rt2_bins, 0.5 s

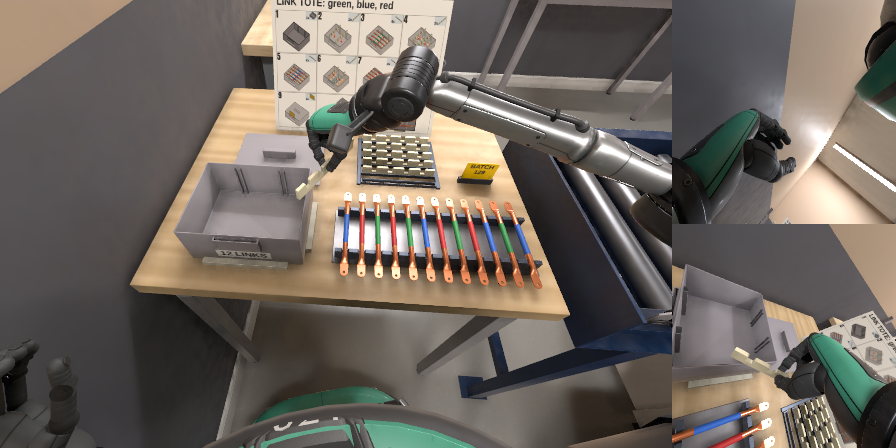R 507 -69 128, 10 3 -99, 76 65 9, 0, tips 15 39 124, 17 56 125, 6 44 65, -9 41 58, -21 38 54. L 205 245 193, 65 -45 61, -16 -87 -46, 21, tips 15 -29 124, 21 -64 126, 4 -65 125, -12 -65 122, -28 -67 110. Base. Head -10 49. Camera 114 -13 482, 58 -11 -81, -17 -99 1

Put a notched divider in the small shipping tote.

0 114 179 134 126 127 198 255 128 128 128 128 128 128 128 128 128 128 128 128 128 128 128 128 128 128 128 128 128 200 128 128 128 128 128 128 128 128 128 128 128 128 128 128 128 128 128 128 128 128
